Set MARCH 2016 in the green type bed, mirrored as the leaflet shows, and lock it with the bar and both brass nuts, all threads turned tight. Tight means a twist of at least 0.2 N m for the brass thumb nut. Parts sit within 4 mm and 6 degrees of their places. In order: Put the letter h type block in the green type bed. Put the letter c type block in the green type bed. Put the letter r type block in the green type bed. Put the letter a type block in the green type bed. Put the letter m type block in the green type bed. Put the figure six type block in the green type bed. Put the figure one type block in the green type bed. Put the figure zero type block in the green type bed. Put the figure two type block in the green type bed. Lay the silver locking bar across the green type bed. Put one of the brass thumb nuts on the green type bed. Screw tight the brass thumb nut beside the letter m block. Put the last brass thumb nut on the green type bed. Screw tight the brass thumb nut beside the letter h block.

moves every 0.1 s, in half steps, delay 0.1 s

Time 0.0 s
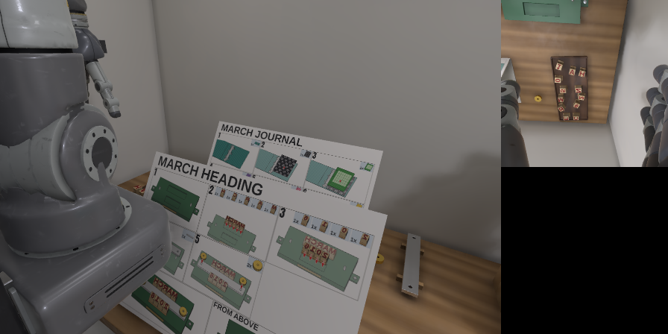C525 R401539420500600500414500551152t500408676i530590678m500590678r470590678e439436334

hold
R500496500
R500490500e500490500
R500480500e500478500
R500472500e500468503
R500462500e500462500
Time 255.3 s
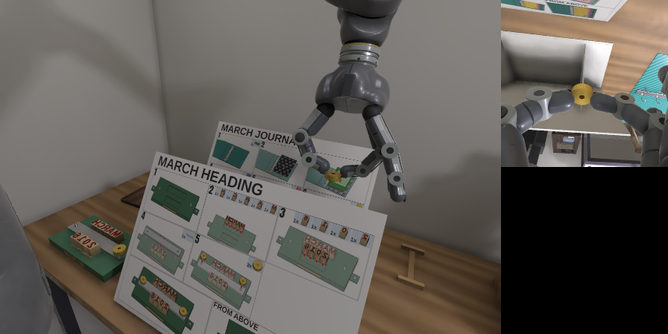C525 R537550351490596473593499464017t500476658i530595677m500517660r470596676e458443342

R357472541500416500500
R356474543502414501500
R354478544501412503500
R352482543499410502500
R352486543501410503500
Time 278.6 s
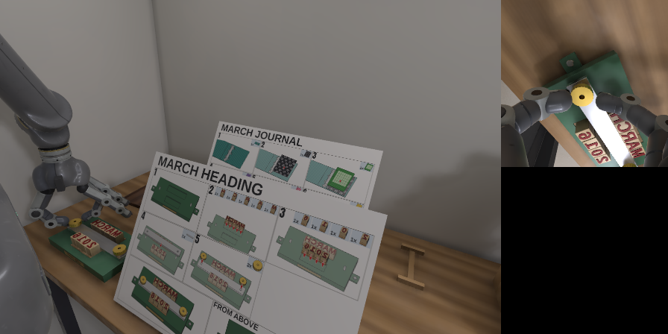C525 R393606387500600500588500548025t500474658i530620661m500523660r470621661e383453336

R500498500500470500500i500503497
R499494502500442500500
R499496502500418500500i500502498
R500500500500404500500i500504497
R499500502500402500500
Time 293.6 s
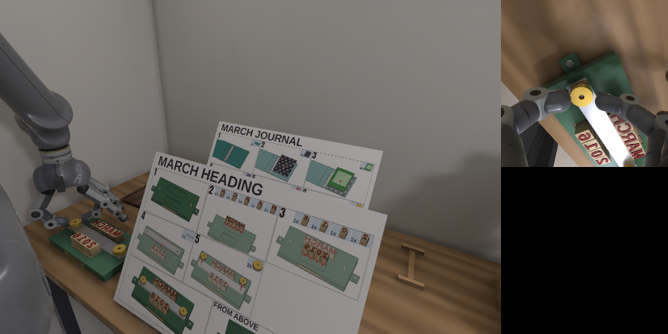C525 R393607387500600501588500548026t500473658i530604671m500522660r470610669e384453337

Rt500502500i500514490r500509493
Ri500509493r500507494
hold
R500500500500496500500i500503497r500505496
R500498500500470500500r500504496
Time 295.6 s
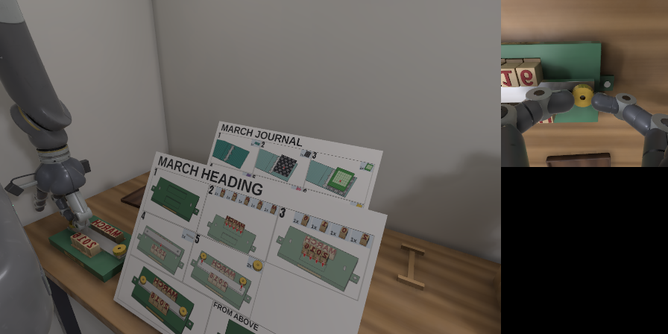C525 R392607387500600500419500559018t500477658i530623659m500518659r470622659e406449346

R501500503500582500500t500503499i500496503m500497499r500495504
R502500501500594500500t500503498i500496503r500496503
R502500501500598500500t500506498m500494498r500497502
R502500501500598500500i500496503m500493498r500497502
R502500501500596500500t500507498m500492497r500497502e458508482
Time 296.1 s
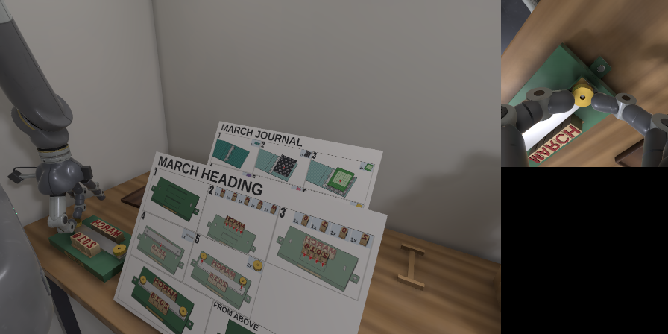C525 R392607387500600500490500600017t500477658i530615665m500518659r470615665e399449343

R503502499500596500500t500508497i500496502m500491496r500497502
R503502499500596500500i500497502m500490495r500497502
R503502499500596500500t500509496i500496502m500489495r500496503
R503502499500584500500i500496503r500495503
R501502498500568500500t500507497i500497502m500491496r500497502
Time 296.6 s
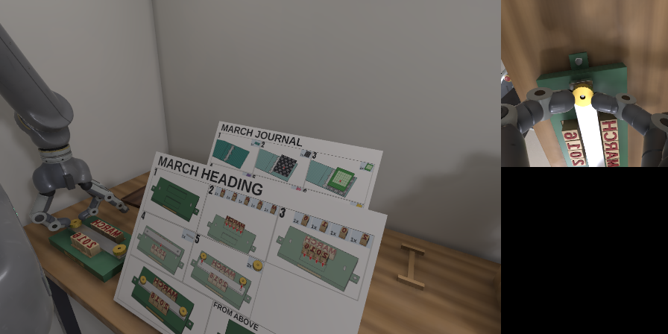C525 R393607387499600500574500567017t500477658i530609668m500518660r470610668e388452339

R501502498498538499500t500502499i500501500m500497499r500501499
Rt500499500i500503498m500501500r500503498
R500502500500500500500t500497500m500502500r500503498
Rt500496500m500504500
Rt500496500
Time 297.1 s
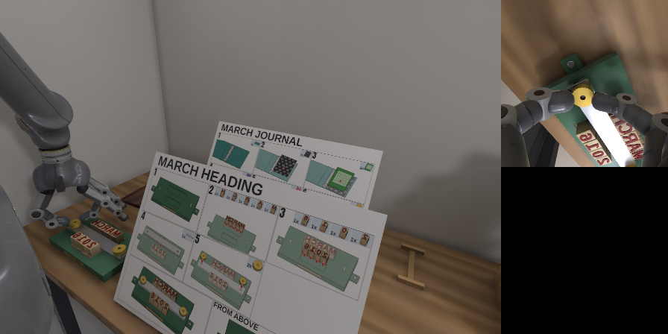C525 R393607387499600500588501547020t500476658i530610668m500519660r470610668e384453337

Rt500499500i500506496m500503500r500506496
Ri500510493m500502500r500510493
Ri500510492r500510492
Ri500507494r500507494
R501498498500496500500r500505496
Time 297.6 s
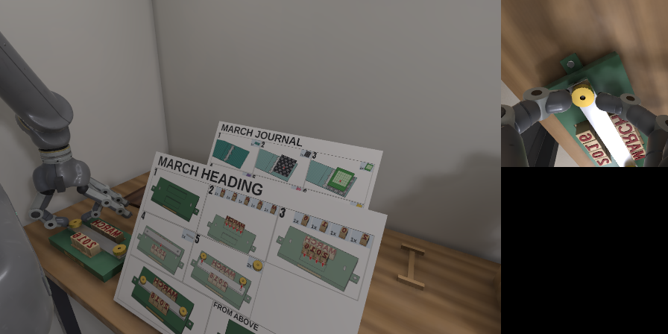C525 R393607387499600500588501548025t500474658i530620661m500523660r470620661e384453337

R500496500501470498500i500503497
R500496500501442498500
R500498500500420500500e529490513
R499498502500408500500
R499498502500404500500
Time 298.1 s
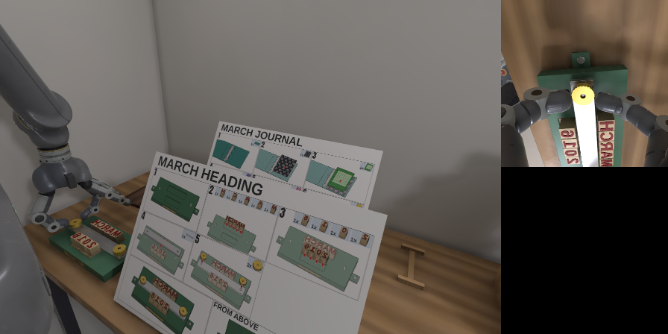C525 R393606387500600500555500584025t500474658i530624657m500523660r470624657e388451338

R499500502500404500500r500500499
R498500499500404500500
R498500499500402500500r500502498
R498500499500404500500
R498502499500406500500t500505499m500496500r500504496
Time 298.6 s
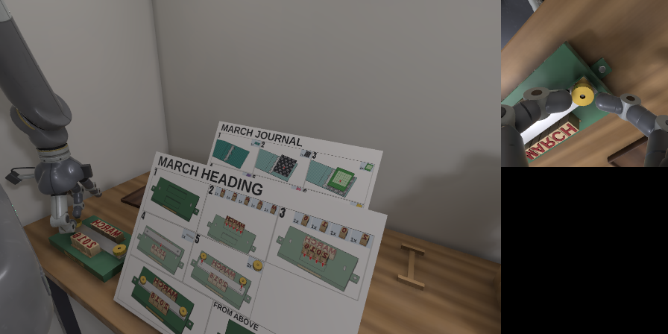C525 R392606387500600500464499593025t500474658i530624657m500523660r470621660e399449343

R498502499500416500500
R499502497500432500500t500505500m500495501
R499500502500462500500t500501499m500499499r500503497
R501502503500494500500t500506496i500497503m500492495r500502499
R501502503500530500500t500511493i500494505m500483490r500498501e484502496
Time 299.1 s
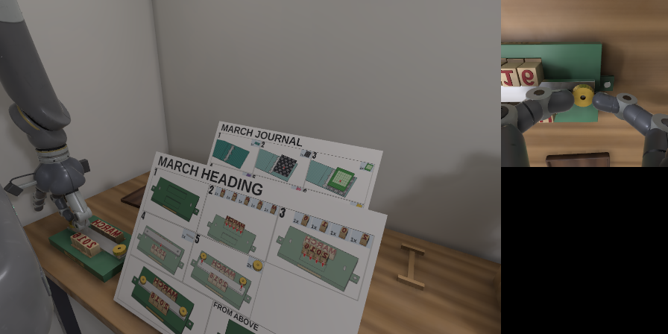C525 R392607387500600500417500556019t500476658i530624657m500519660r470620661e406448346

R501500503500560500500t500515492i500492506m500479487r500494504
R501500503500582500500i500492506r500492506
R501500503500596500500t500516492i500492506m500477487r500492506
R503500504500598500500i500492505r500492505
R504502502500598500500i500492505r500492505
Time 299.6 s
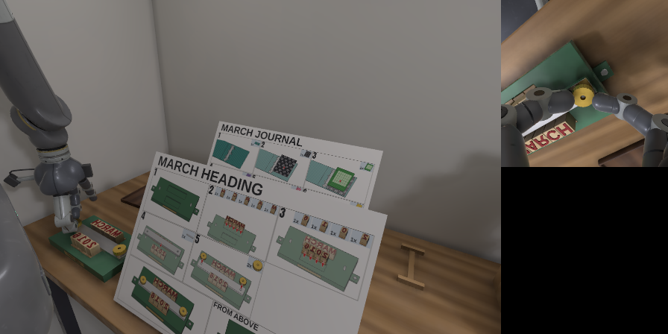C525 R392607387500600500471500596019t500476658i530613666m500519659r470611667e400449344

R504502502500598500500i500492505m500478487r500492505e459508483
R504502500500598500500t500515492i500493504m500479488r500492505
R503502499500598500500i500492504m500480489r500492504
R503502499500594500500t500514493i500493504
R504502497501584498500t500513493i500495503m500481490r500496502
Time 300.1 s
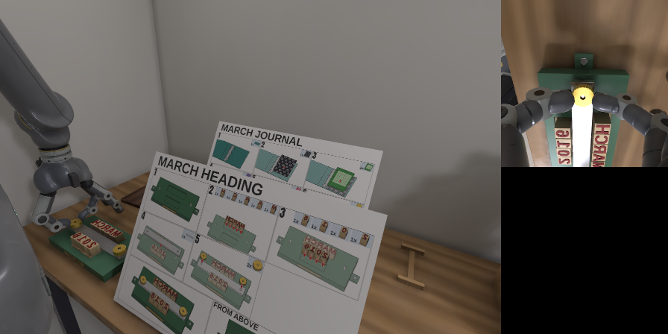C525 R393607387499600500561501579019t500477658i530601673m500519660r470599675e390451340

R504502497501568498500t500510495m500486493r500498501
R503502499500538500500t500503499i500501499m500495498r500501500
R501502498500512500500t500499500i500503498m500501500r500502499
Rt500498500m500502500
Rt500496500m500504500
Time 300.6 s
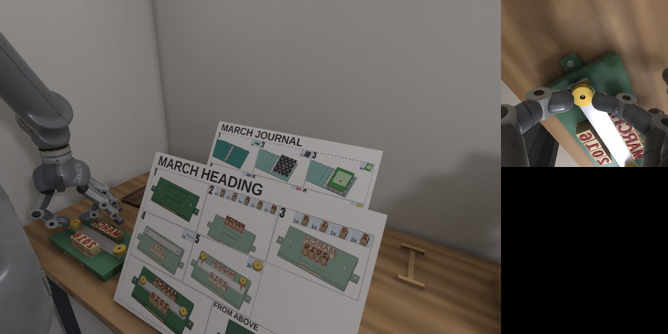C525 R393607387499600500588500547019t500476658i530599673m500519660r470598675e384453337

hold
Rt500498500i500506497r500506497
Rt500500499i500513493m500502500r500516491
Ri500514491r500516490
Rt500501500i500514491r500513491
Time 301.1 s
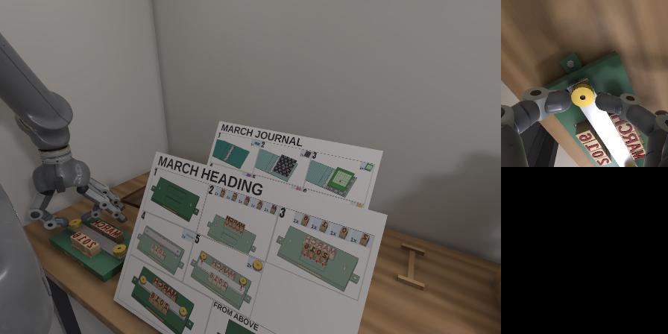C525 R393607387500600500588500548026t500473658i530609668m500523660r470610669e384453337

Ri500511492
Rt500501500i500508494r500507494
Ri500504497
R502498501500496500500i500504496r500505496
R502496501500470500500i500502498
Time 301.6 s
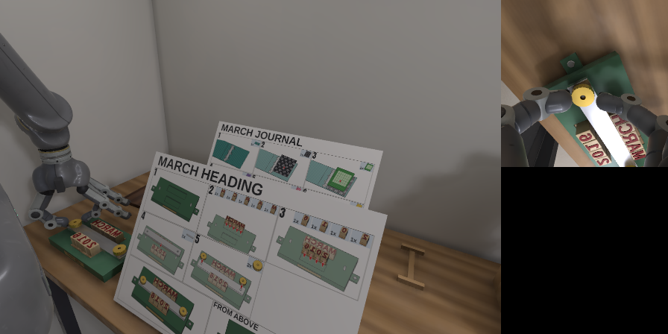C525 R393607387500600500588500548026t500474658i530623659m500523660r470617664e384453337

R500496500500442500500i500503497e519492508
R500498500500422500500r500505495
R497500501500408500500
R499498502500402500500r500504496
R499498502500404500500r500503497
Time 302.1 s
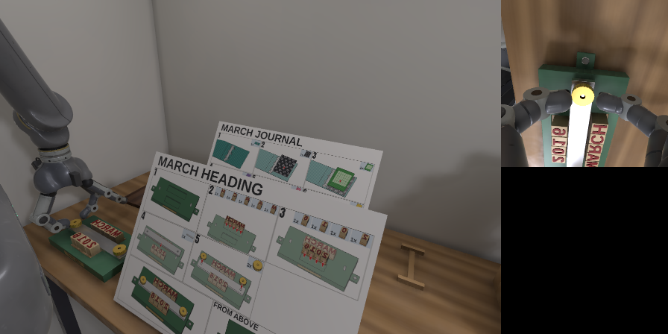C525 R393606387500600500538500593026t500474658i530622659m500523660r470620661e390451340

R498500499500404500500r500503497
R498500499500404500500r500503497
R500500500500404500500r500503497
R498500499500406500500t500504500i500502498m500496500r500505495
R498502499500416500500t500505500m500495500
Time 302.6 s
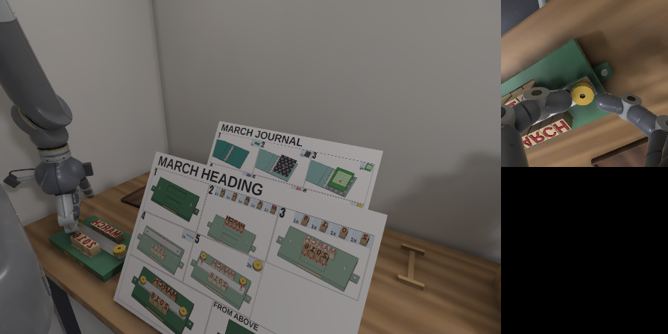C525 R392606387500600500447500585026t500474658i530622659m500523660r470619662e401449344

R498502499500432500500
R500502500500462500500t500500499m500499499
R501502503500494500500t500505497i500501499m500493496r500503497
R500500500500530500500t500510494i500497502m500485491r500499500e485502494
R500500500500560500500t500514492i500494505m500480488r500497503
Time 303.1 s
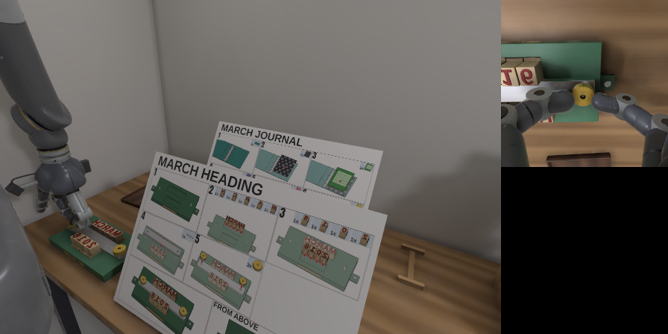C525 R392607387500600500420500559018t500477658i530620661m500518659r470618663e406449346

R500500500500582500500i500493505m500479488r500496503
R500500500500594500500t500516492i500495504m500477487r500496503
R502500501500598500500i500496503r500495503
R502500501500600500500t500515492m500478488r500495503e458506484
R502500501500602500500t500514492i500499500m500479488r500496502
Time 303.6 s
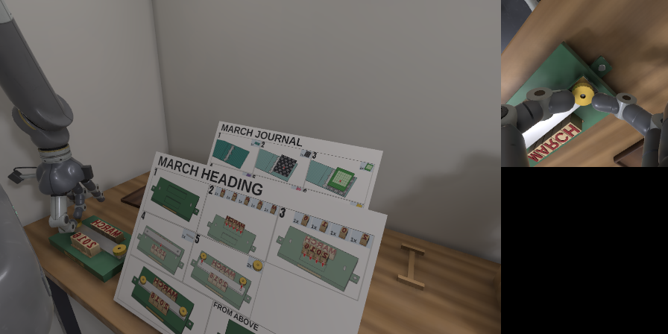C525 R393607387500600500488500599018t500477658i530609670m500518659r470609669e399449343

R500502500500600500500t500514492m500480489r500494503
R502502501500600500500t500513493i500499500m500482490r500493504
R503502499501598498500t500511494i500495503m500484491r500493504
R500502500503586499500i500493504m500485492r500494503
R503502499500570500500t500508496i500496502m500488494r500497501
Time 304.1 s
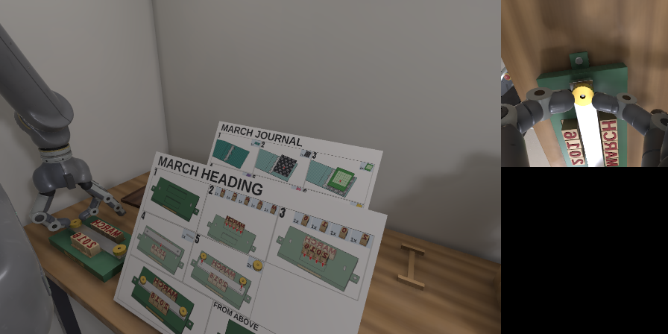C525 R393607387500600500573500568018t500477659i530605672m500519660r470600674e387452339

R504502497500542500500t500503499i500502499m500495498r500501499e476510489
Rt500499500i500505497m500501500r500504498
Rt500497500m500502500
Rt500496500m500504500
Rt500496500m500504500
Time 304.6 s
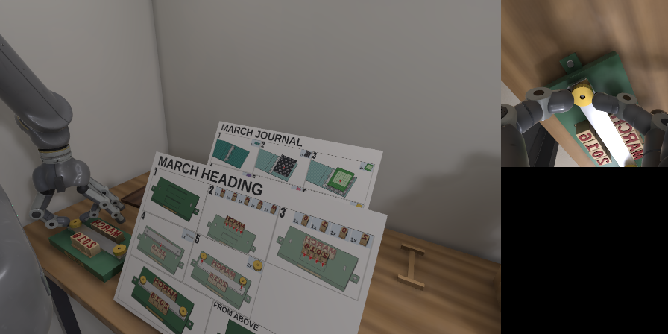C525 R393607387499600500588500548020t500475659i530606671m500519660r470602673e383453336

Rt500498500i500504498m500503500r500505498
Rt500500499i500511493m500502500r500513492
Rt500501500i500513491r500514490
Rt500501500i500508493r500511492
Rt500501500i500506495r500511491
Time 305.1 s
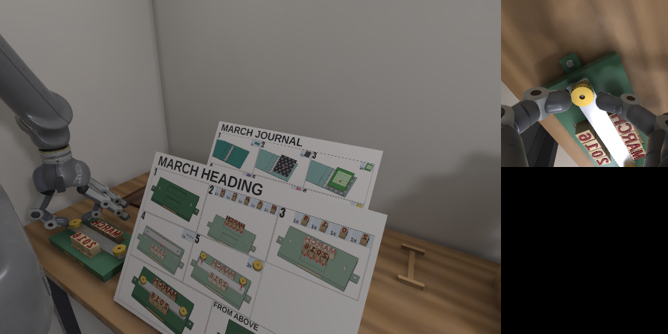C525 R393607387500600500588500548026t500473658i530618663m500523660r470614665e383453336

Ri500506495
Ri500505496r500505495
R500500500500496500500
R500498500500476500500
R501496503500454500500r500501499
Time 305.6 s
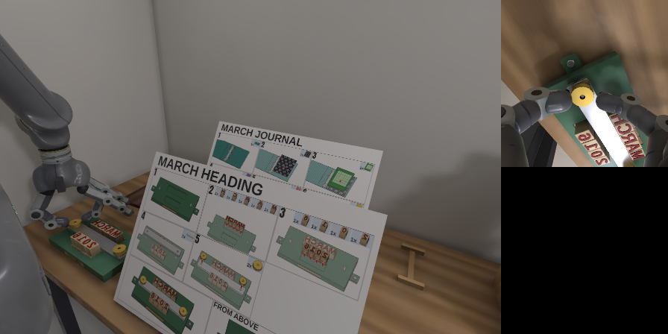C525 R393607387500600500586500551026t500474658i530624657m500523660r470624657e383453336

R501496503500438500500
R500498500500430500500
R500500500500434500500
R500500500500446500500t500504500m500496500
R499500502500470500500t500505500m500495500
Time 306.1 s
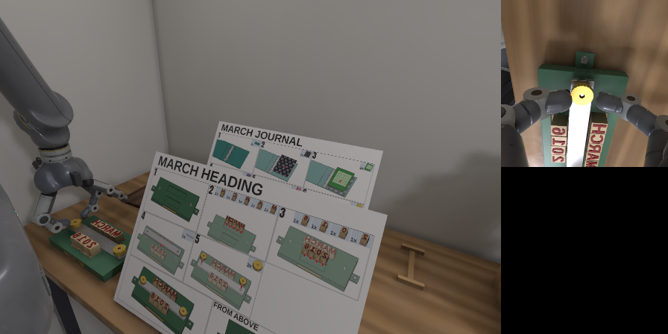C525 R393606388500600500542500591026t500474658i530624657m500523660r470624657e390451340

Rt500505500m500495500
R500500500500500500500t500499500m500495500
Rt500499499m500495500
Rt500500499m500499500
Rt500507497i500499501m500492496r500499502
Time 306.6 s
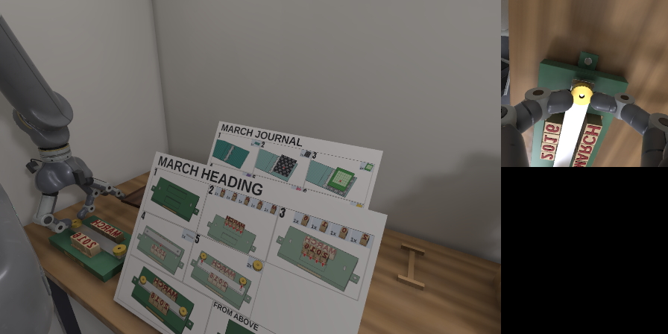C525 R393606388500600500534500594018t500475658i530624657m500516661r470624657e392450340

Rt500513494i500495504m500484490r500496504
Rt500517491i500491507m500477485r500493506
Rt500516491i500492506r500492506
Rt500518491i500492506m500475484r500492506
Ri500492505r500492506
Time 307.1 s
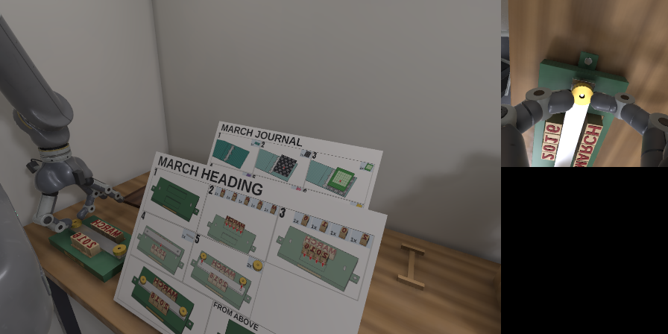C525 R393606388500600500535500594017t500476658i530616664m500517661r470617663e392450340

Ri500492505r500492505
Ri500492505r500492505
R502502501500502500500i500492505r500492505
R502502501500512500500i500492505r500492505
R502502501500524500500i500492504r500492505
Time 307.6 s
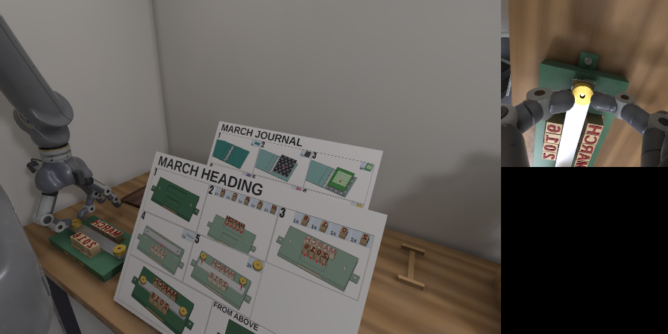C525 R393606387500600500537500593017t500477659i530603672m500517661r470605671e392450340

R502502501500534500500r500493504
R502502501500544500500
R502502501500548500500i500497501r500498501
R502502501501550498500
R500502500501548498500e471510487
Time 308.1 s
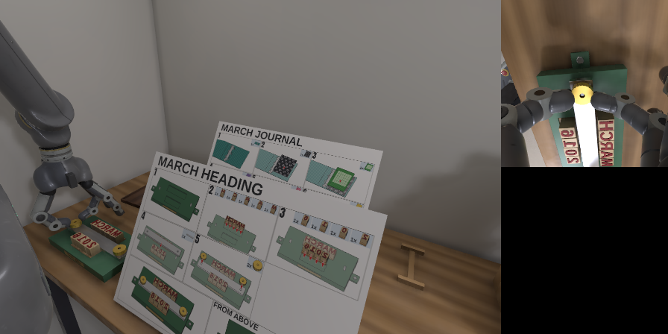C525 R393606387499600500567501575017t500476660i530595676m500517661r470597676e389451339

R501502498500544500500
R503502499500538500500
R503502499500530500500
R500502500503518499500
hold
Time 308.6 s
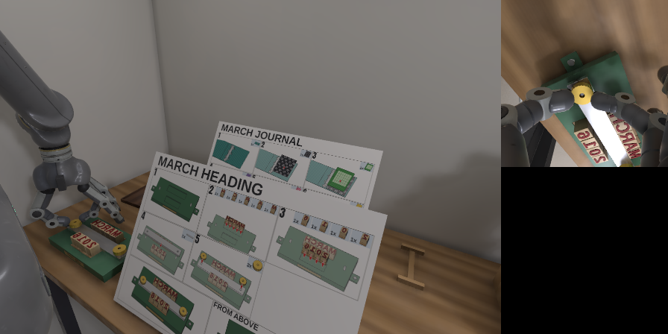C525 R393606387499600500587501549018t500476660i530594676m500517661r470597676e384453337

R500502500500502500500
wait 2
Rt500514492m500480488
Rt500505498m500493497
Rt500499500m500501500
Rt500498500m500502500
